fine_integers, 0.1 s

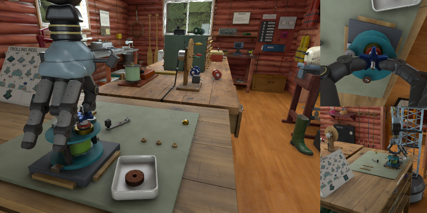R 826 22 1033, 0 -1 -100, -10 100 -1, 20, tips 0 -25 157, 30 119 161, 0 19 159, -30 118 163. Camera 551 377 1223, 21 -91 -35, -97 -23 1
82567,2230,103340,1496,-31342,93,2018,0,-2469,15718,3034,11946,16126,0,1880,15899,-3034,11846,16254

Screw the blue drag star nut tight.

82555,2052,103425,-2494,-31353,41,446,0,-1576,15317,3034,11140,16726,0,552,15260,-3034,11009,16879
